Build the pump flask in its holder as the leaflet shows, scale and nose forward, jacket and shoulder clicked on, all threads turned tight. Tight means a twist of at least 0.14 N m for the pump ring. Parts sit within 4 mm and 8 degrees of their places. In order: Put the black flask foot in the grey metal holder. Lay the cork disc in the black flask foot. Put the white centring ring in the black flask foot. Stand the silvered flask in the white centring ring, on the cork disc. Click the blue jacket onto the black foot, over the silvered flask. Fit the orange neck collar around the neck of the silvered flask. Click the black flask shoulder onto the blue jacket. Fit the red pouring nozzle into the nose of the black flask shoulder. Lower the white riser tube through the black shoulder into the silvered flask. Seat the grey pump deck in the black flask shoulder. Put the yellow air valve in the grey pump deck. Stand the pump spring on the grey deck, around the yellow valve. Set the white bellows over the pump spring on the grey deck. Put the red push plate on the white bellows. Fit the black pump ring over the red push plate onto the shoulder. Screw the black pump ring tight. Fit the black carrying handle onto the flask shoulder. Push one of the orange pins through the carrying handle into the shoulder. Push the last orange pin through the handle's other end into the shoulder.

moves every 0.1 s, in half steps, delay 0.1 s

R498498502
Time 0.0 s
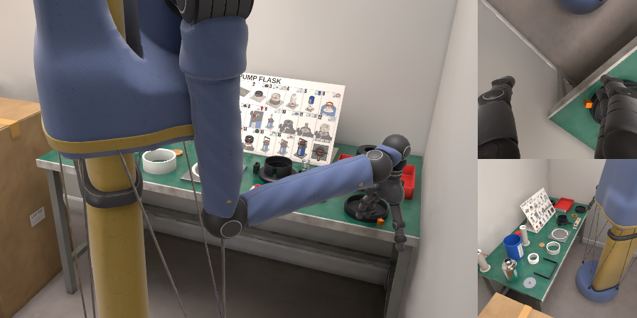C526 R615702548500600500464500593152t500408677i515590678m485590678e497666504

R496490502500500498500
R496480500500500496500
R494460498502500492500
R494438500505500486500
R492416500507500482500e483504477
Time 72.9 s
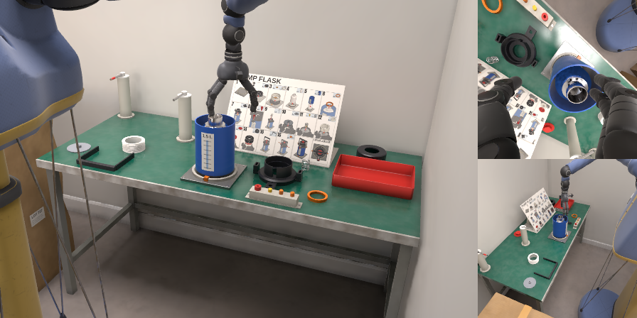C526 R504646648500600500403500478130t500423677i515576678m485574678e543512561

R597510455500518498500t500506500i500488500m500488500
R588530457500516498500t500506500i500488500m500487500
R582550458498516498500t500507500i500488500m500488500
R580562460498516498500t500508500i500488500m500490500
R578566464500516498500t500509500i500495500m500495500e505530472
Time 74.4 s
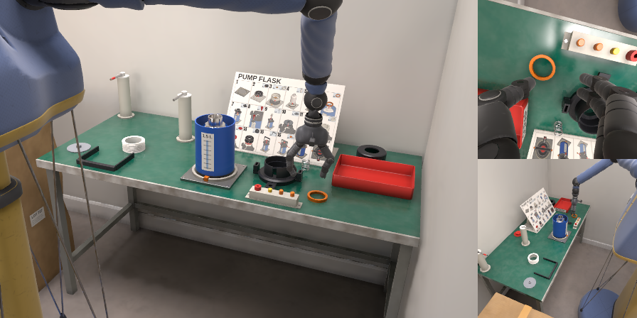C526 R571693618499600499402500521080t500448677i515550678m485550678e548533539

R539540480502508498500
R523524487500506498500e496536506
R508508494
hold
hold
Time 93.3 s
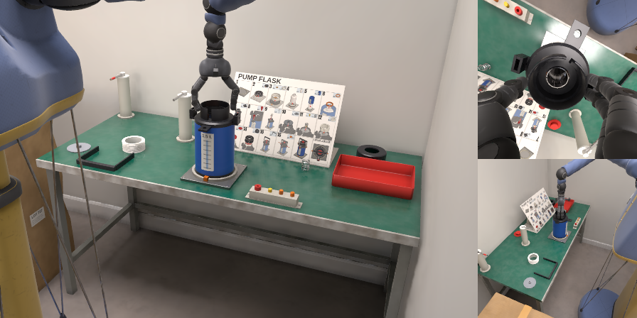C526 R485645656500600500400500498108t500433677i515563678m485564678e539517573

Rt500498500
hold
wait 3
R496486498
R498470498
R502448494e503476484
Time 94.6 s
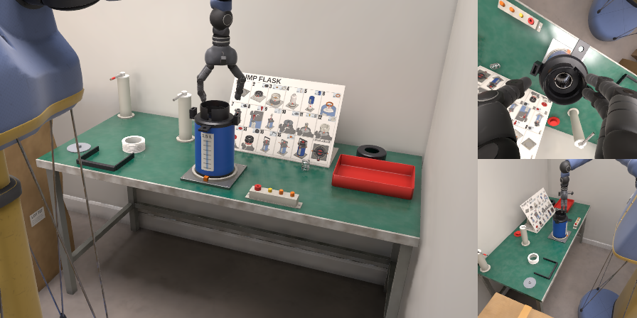C526 R492633648500600500400500490095t500442677i515559678m485559678e543511560

R560536431498482500500t500503500i500488500m500488500
R549558441498484498500t500505500i500488500m500488500
R541574452500486498500t500508500i500488500m500488500
R534584458500490498500t500511500i500488500m500488500e506534462
R532590460500490500500t500512500i500488500m500488500e503532474
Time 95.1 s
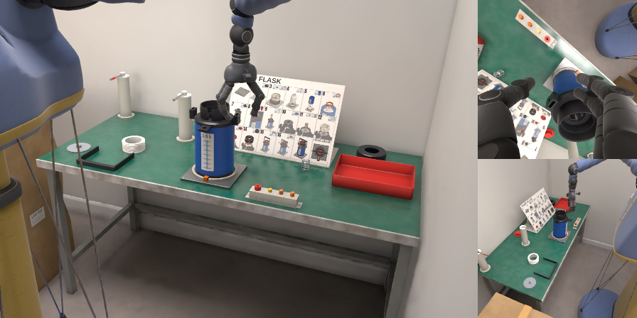C526 R508645631500600500403500474071t500448677i515542678m485541678e548519540

R530588462500490500500t500512500i500488500m500488500e503534476
R532588462502490498500t500512500i500495500m500495500e503534478
R530590464502492498500t500512500i500495500m500495500e501534482
R530588464502492500500t500502499i500497499e501532484
R528588463502490500500t500510497i500488498m500489498e501534486
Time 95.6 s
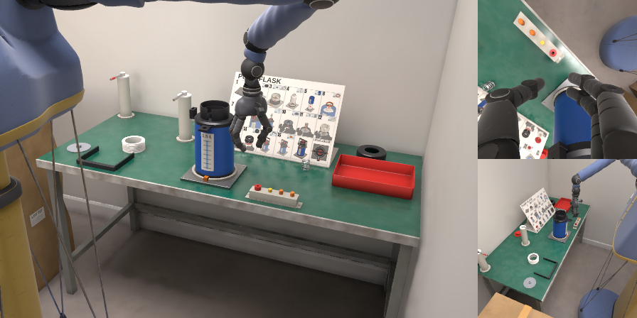C526 R517670621500600499406500465039t500467677i515528678m485528678e548527535

R526582467502490498500t500503500i500499500m500499500e499548484
R524570469502492498500t500511497i500494498m500494498e499546480
R517548477t500500501i500503501m500503501e499526488
R509530484502498500500t500503500i500498500m500498500e498518496
R502510494t500497502i500504501m500504501
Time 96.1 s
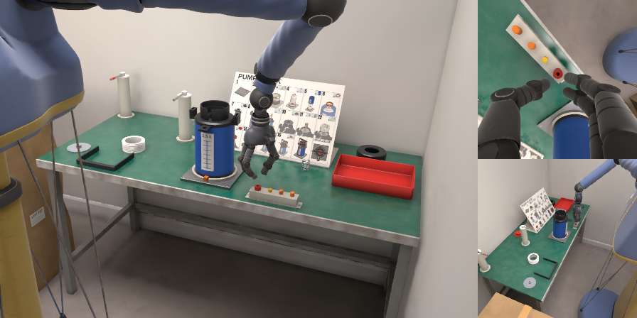C526 R525691613500600500409500459023t500476675i515521677m485521677e548536532

R498502498
hold
hold
R498504500
R498514500
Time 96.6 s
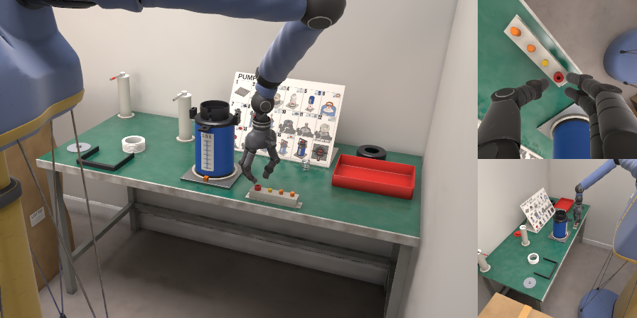C526 R525693613500600500409500458029t500473676i515525678m485525678e548537532

R498526498
R498534498e497524512
R498530498e495532510
R498520500t500504500i500497500m500497500e496528504
R498510498t500505500i500496500m500496500
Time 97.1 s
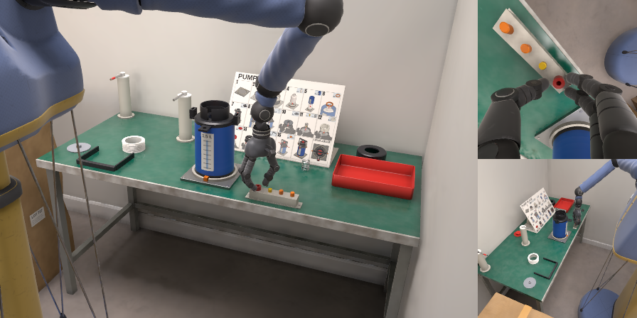C526 R525701613500600500409500458029t500474676i515525678m485525678e547542534

R496506498t500505500i500496500m500496500
Rt500504500i500496500m500496500
Rt500504500i500496500m500496500
Rt500505500i500496500m500496500
Ri500496500m500496500
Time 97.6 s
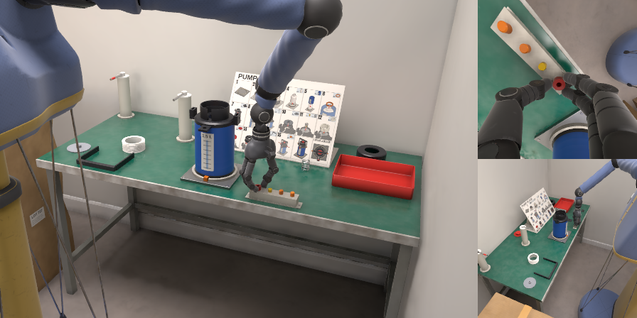C526 R525702613500600501409501458017t500480676i515519678m485519678e547543534

Rt500499500i500499500m500496500
Rt500502500m500499500
Rt500506498i500497499m500497499
Rt500510496i500494498m500495498
Rt500510496m500494497
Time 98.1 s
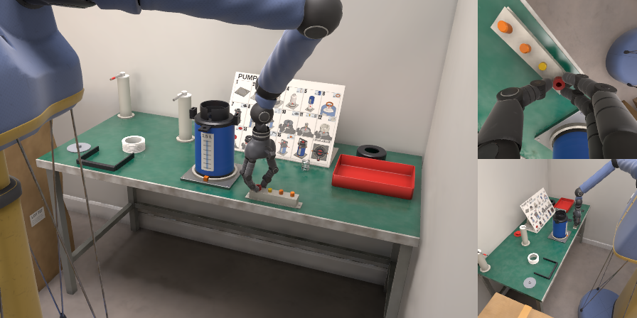C526 R525702613500600501409501458014t500481676i515518678m485517678e547543534

R498494498i500493498m500494498
R498484498
R498468498
R496450500
R486430505500504500500
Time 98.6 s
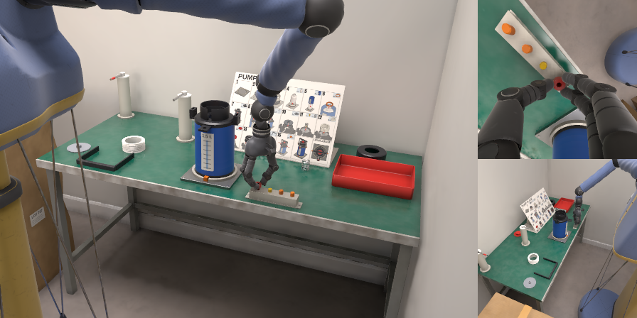C526 R526698613500600501409500458012t500482676i515517678m485517678e547542532

R471414510498510500500
R455410518498516500500
R445412521498522500500e501476510
R441412525500524500500e501474514
R438410527500524500500e501474518
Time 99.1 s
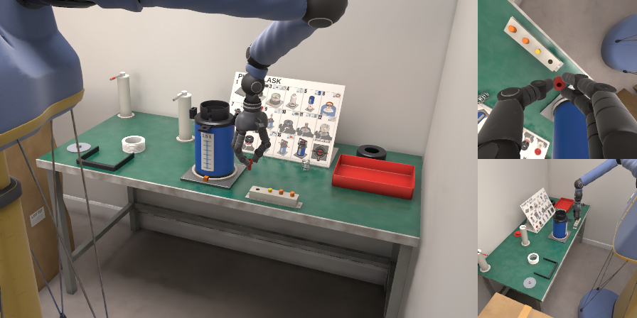C526 R516676617500600501404501471012t500482676i515517678m485517678e548536529

R439412525498526500500
R439412525498526500500
R439412525498524502500
R437412525498524502500
R436414527498526500500
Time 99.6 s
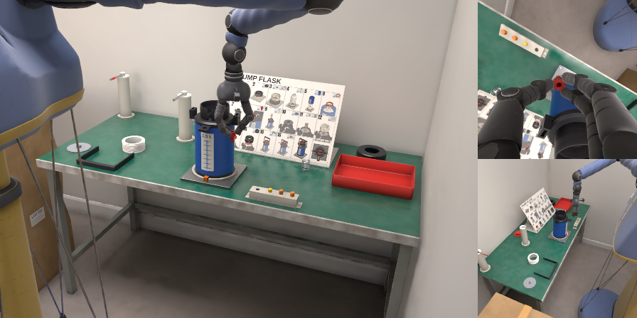C526 R500653623501600501400501493012t500482676i515517678m485517678e548529534

R434416529498526500500
R426430530498528500500e493470562
R422452532498530502500e490472570
R432492528498526502500e488474569
R451528521500520500500e487486561
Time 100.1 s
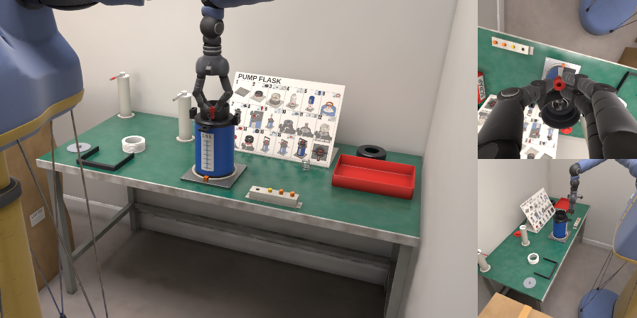C526 R482636631501600500402501519012t500482676i515517678m485517678e546522549

R474538509500512500500
R488528499
R496514496
R498502498
hold
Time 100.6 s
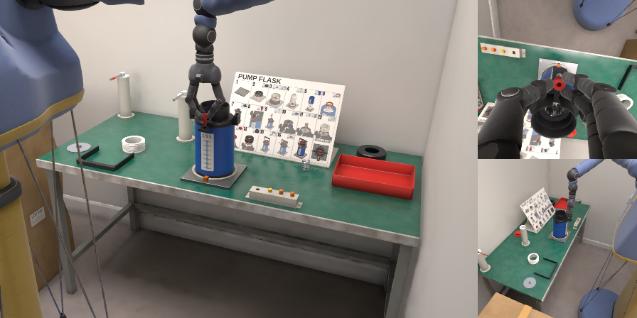C526 R478644633501600500404501526012t500482676i515517678m485517678e544522558

hold
Rm500493497
hold
R498502498
R496508498502500502500
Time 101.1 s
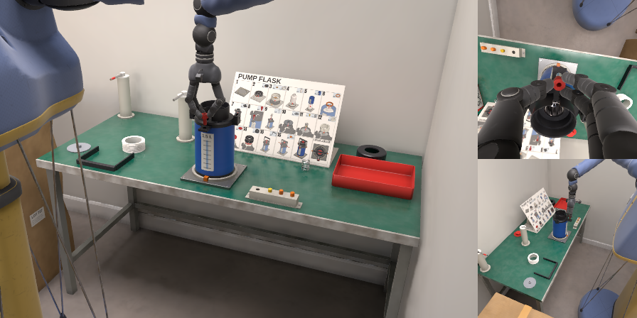C526 R478644633501600500403501526012t500482676i515517678m485516677e544522558

R496514500504500502500
R496520498
R496524498
R496524500
R498522500
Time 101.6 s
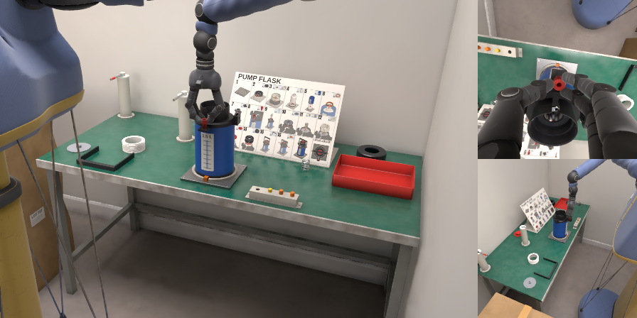C526 R478650633500600502403499526012t500482676i515517678m485516677e545525557

R496518498
R496512498
hold
R498500500500500500500
hold
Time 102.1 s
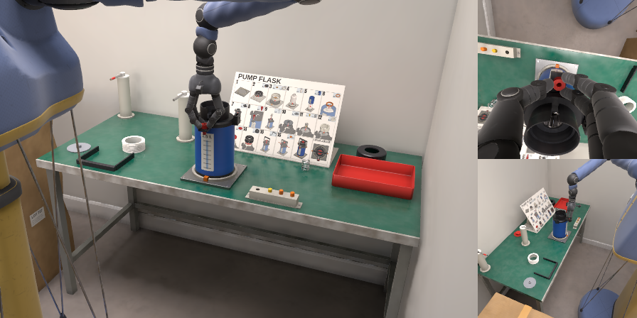C526 R477653633499600502403499526012t500482676i515517677m485516677e544527558

hold
Rt500504499i500497499m500497499
Rt500499500i500499500m500499500
Rt500499500i500502500m500502500
Rt500498500i500503500m500503500
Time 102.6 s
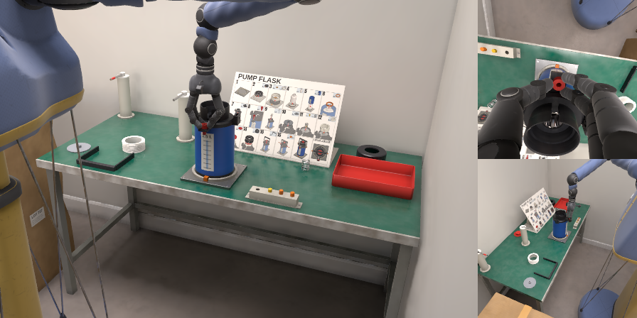C526 R477653633499600501403499526014t500481676i515517677m485517677e544527558

Rt500497499i500504500m500504500
hold
Ri500504501m500504501
Ri500504501
R496492498i500505502m500504501
